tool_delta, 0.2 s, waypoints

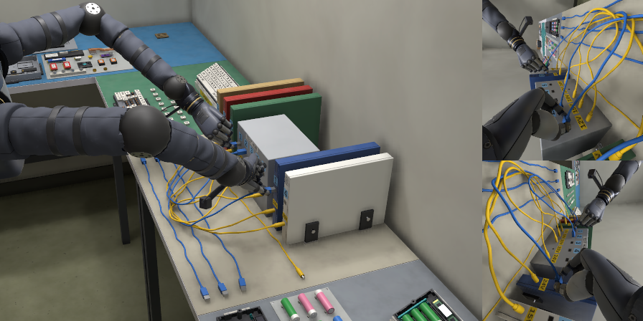R 64 850 1317, 66 70 27, -34 -4 94, 2, tips 16 35 125, 15 59 127, 7 45 63, -10 43 56, -22 42 51. L -26 850 1558, 69 69 21, -27 -1 96, 2, tips 15 -34 125, 16 -58 126, 7 -45 63, -10 -43 57, -22 -42 51. Base. Camera 983, 0 50 86, 100 -1 0

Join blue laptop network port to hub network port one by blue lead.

R497499504499501500498t501510497i502488497m500500500r500499501l500500500 L497501504500500500498t501488497i502512496m500500500r500500500l501501501 B500500500
